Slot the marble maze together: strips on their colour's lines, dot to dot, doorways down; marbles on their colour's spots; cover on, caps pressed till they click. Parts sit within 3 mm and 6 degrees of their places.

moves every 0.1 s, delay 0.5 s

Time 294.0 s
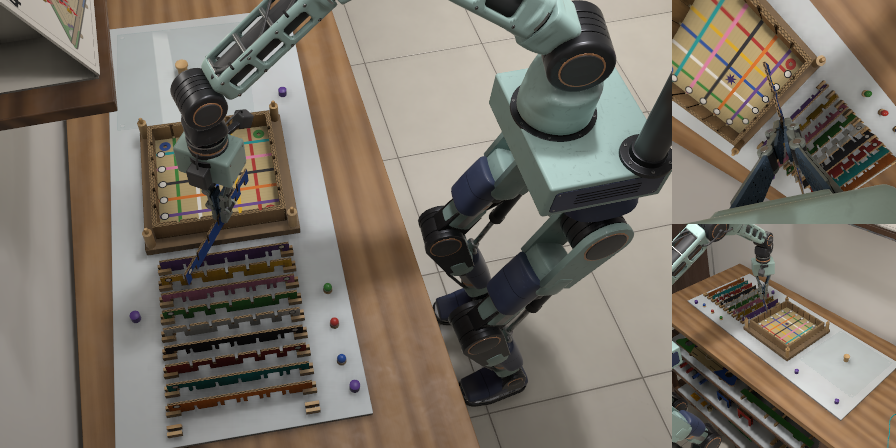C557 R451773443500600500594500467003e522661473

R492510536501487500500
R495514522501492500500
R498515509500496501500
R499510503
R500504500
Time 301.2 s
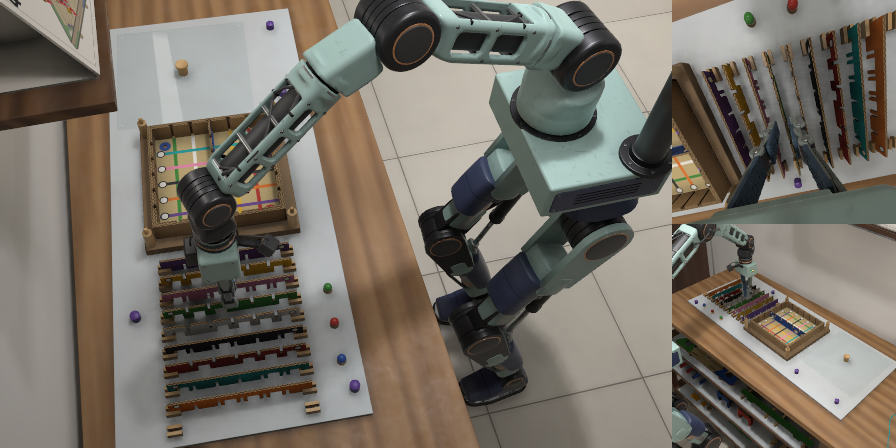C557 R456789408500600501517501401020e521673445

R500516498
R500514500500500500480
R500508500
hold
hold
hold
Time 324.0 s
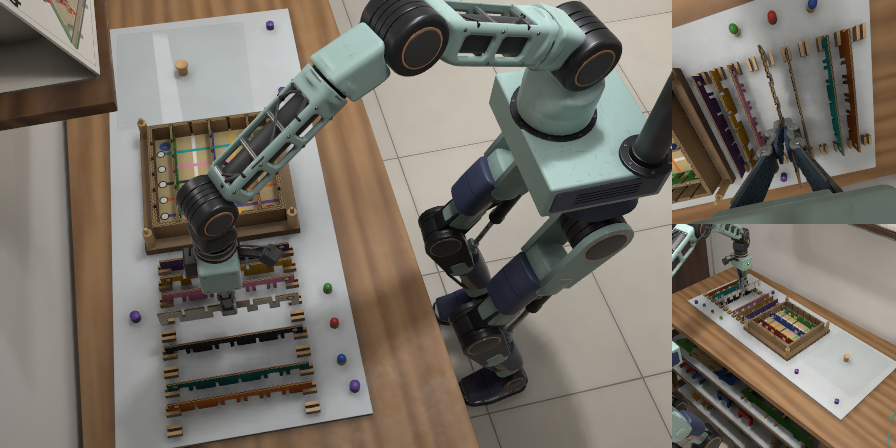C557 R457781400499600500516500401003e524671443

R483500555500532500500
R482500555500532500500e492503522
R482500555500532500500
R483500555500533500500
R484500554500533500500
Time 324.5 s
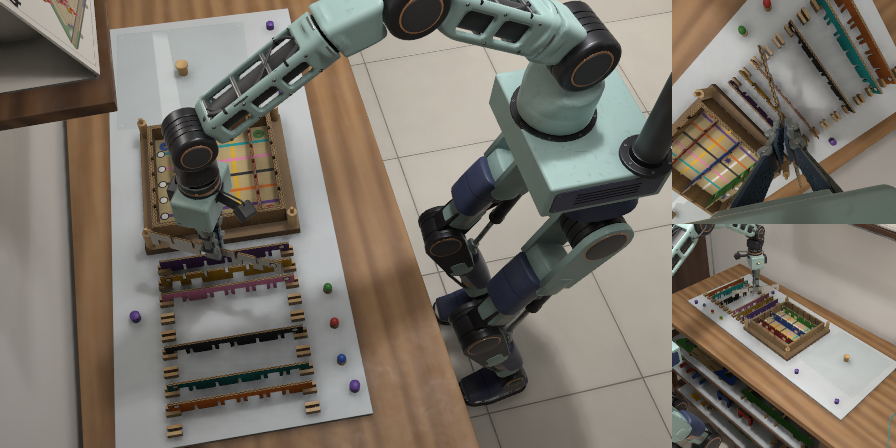C557 R449774425500600500467500406003e524664452

R484501552500530500500
R486505544501525501500
R490511533501519501500
R494513518500511501500
R497514508500505500500
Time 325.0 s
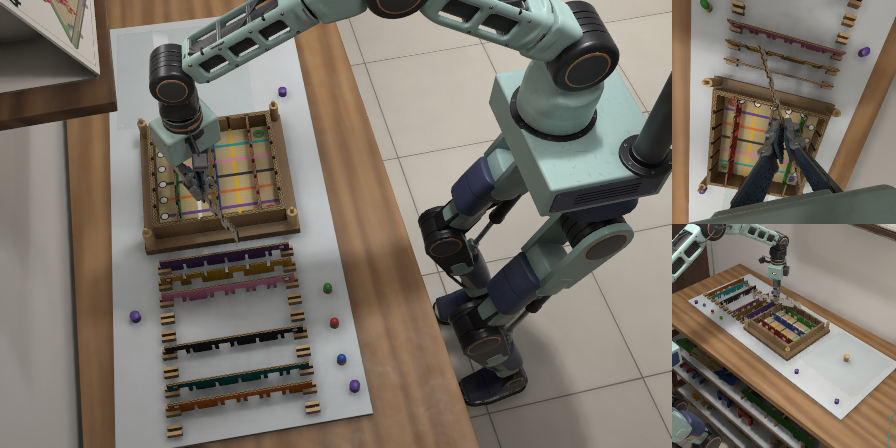C557 R440773455500600500418500443003e520666464

R499509502
R500505500
hold
hold
hold
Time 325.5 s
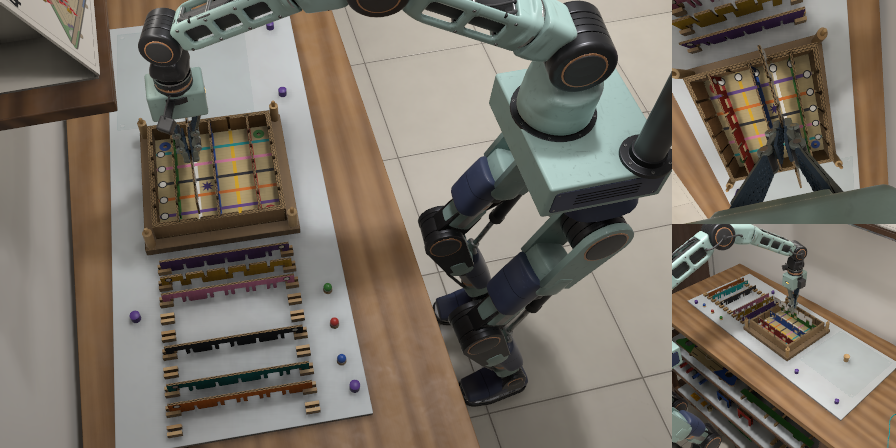C557 R434777476500600500402500481003e515672471

R500501500
R500502500501501499500
R500502500502501499500
R500503500
R500504501
R500505501
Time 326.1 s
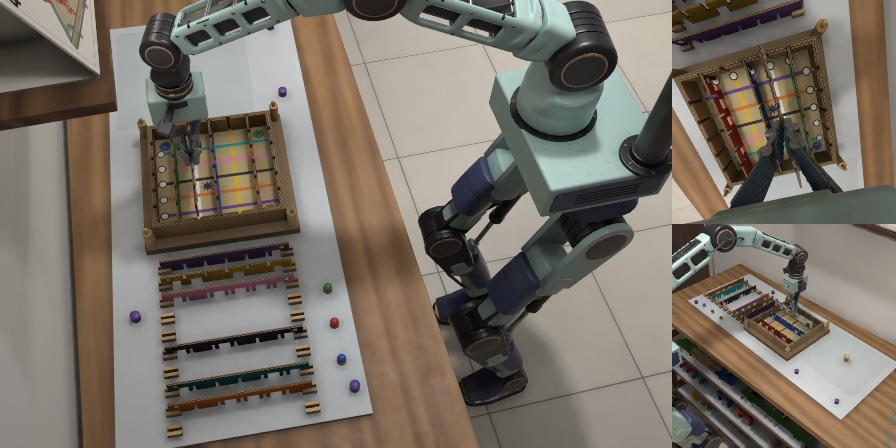C557 R434780476500600500402500482003e514674471

hold
R500502499
R500502499
R500503499
R500504500499500500500
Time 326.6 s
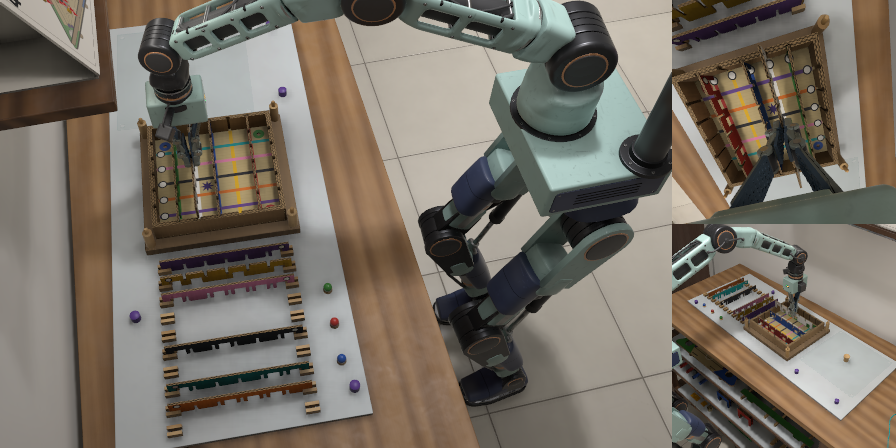C557 R434782476501600502401501483003e514676470

R500505500
R500505500499500500500
R500505500499500500500
R500505500
R500506500
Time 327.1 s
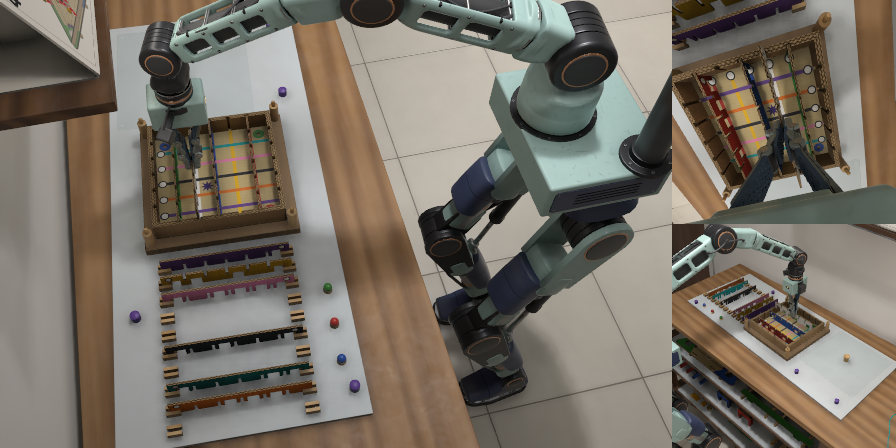C557 R434783476501600501401501483003e513677470

R500506500
R500506500
R500505500
R500505500
R500505500
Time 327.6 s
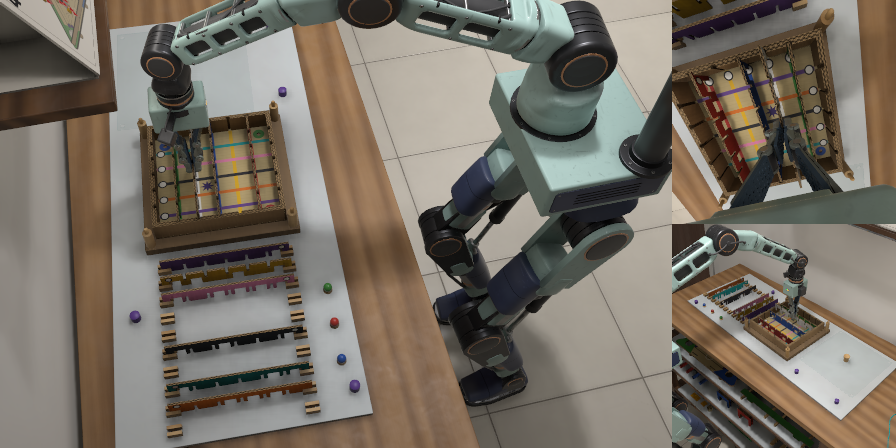C557 R434786476501600500401501483003e513678471

R500506500
R500506500
R500506500
R500504500
hold
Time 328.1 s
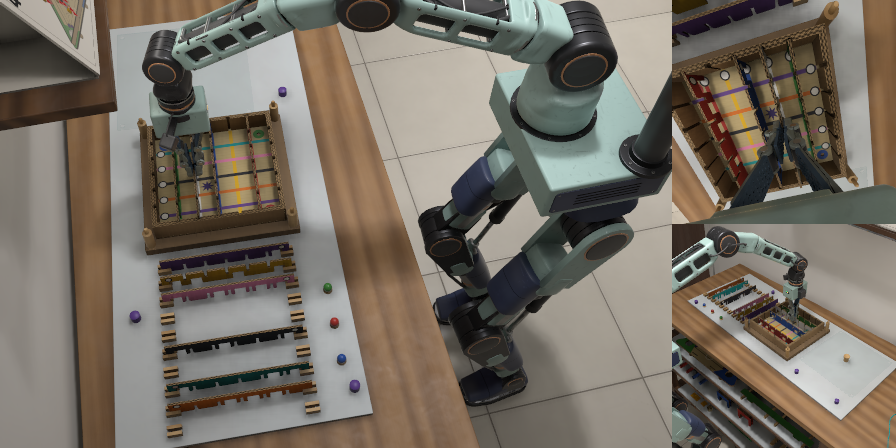C557 R434789476501600500401501483003e512679471

hold
R500503500499500500510
hold
hold
hold
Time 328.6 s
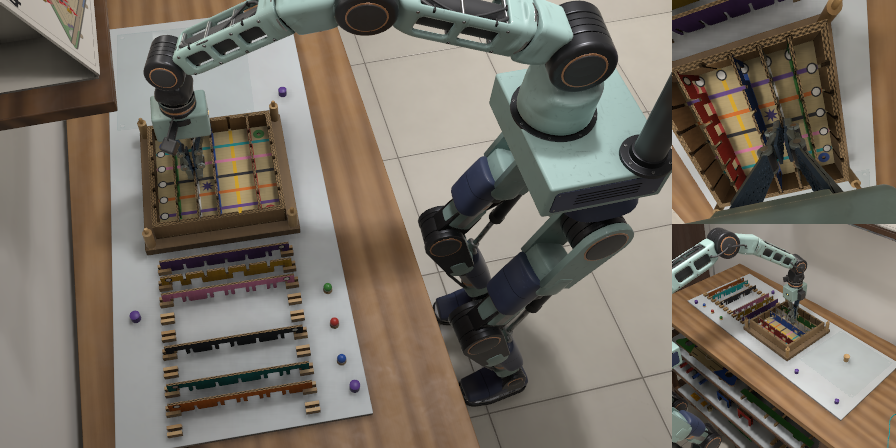C557 R434791476501600501401501483003e512681471

hold
hold
R500492500
R500477500
R503468495500495500504
R506469485500486500500
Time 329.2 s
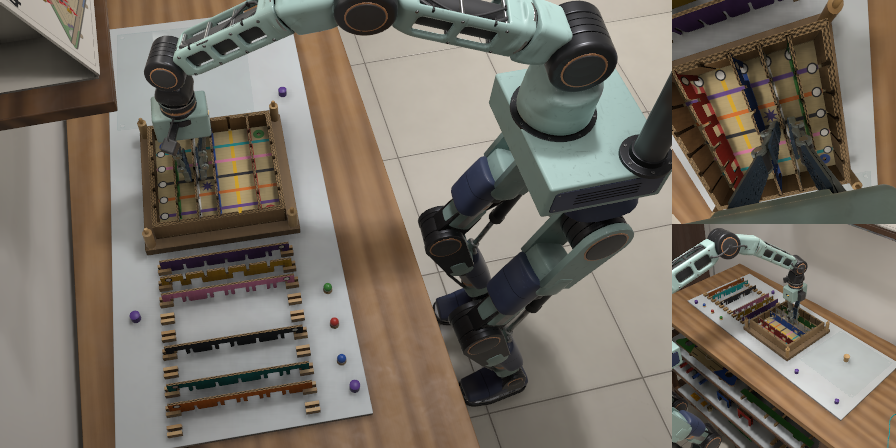C557 R434792476501600500401500483016e511681471

R510479474500477499500
R512490466500471500500
R514498462500467500500
R515500461500466500500
R514500461500465500500
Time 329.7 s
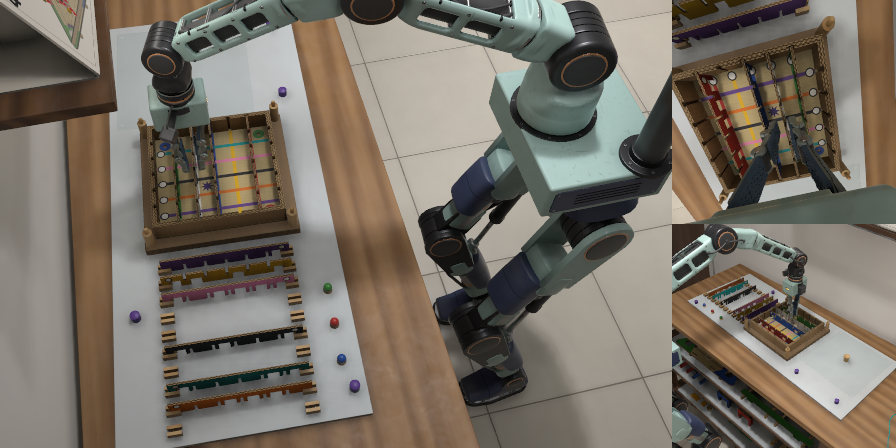C557 R435782475500600499403500478020e514676471

R515499462500466500500
R514499461500466500500
R515500460500465500500
R514500462500467500500
R514499463499468500500
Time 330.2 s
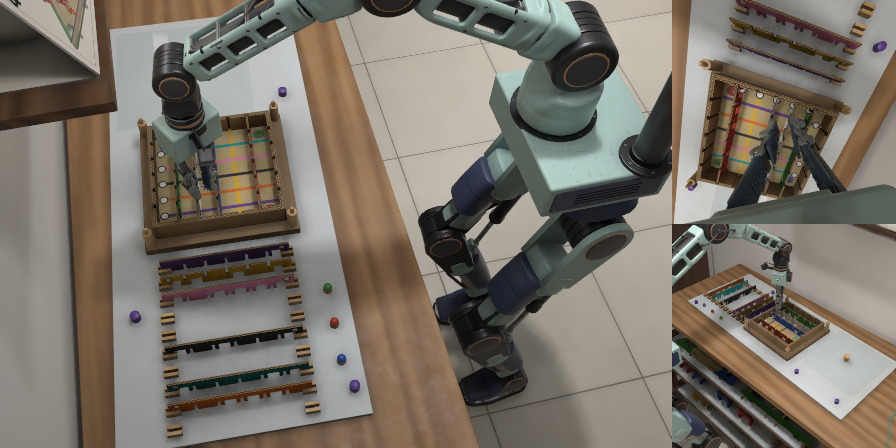C557 R442778455500600499431500427020e519667465

R512506467499472500500
R509517476500479500500
R505523486500487499500
R502521494
R500515499
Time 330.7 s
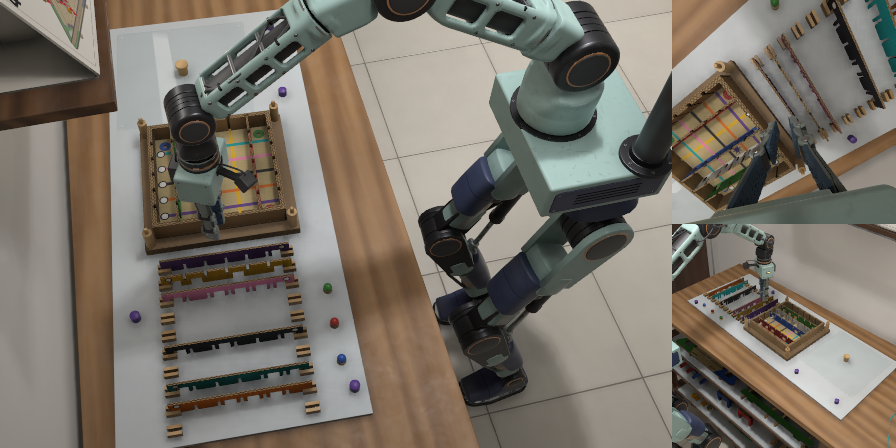C557 R449778434500600499489499401020e522664460

R500508500
R500503500
hold
hold
hold
